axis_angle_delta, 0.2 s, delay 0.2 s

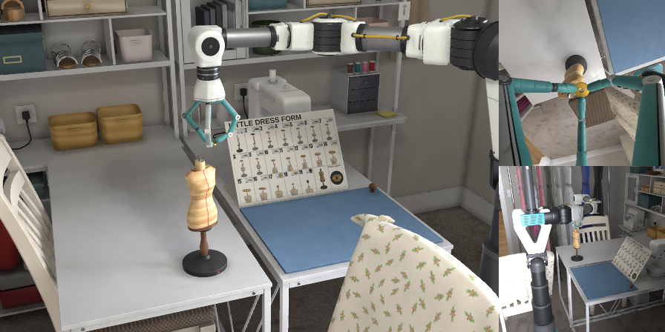R 611 -483 1104, -1 1 -100, -63 78 1, 21, tips 0 -16 166, 15 8 167, -15 8 167. Base. Camera 1000 980 1698, -29 -87 -39, -95 33 -1

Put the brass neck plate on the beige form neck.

position: 4.6 3.6 0.1; rotation: -0.60 -0.80 0.07 0.4; gripper: 0.6; thumb: 0.0 0.4 -0.2; index: -0.6 -0.3 -0.3; middle: 0.7 -0.4 -0.4
base: 0.0 0.0 0.0
